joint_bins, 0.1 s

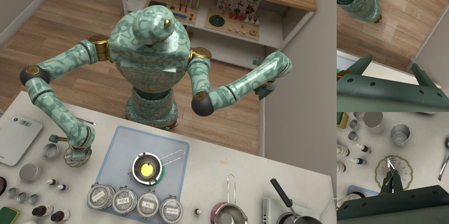R joints 129 35 -109 92 -134 119 88, 623 -267 97, 11 -39 -91, -96 -28 0, 6. L joints 125 -5 58 120 5 141 1, 318 473 240, 0 0 -100, 0 100 0, 110. Torso joints 122. Base. Camera 781 82 913, -45 4 -89, -8 99 9

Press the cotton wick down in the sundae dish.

128 128 128 128 128 128 128 62 128 128 128 128 128 128 128 255 128 128 128 128
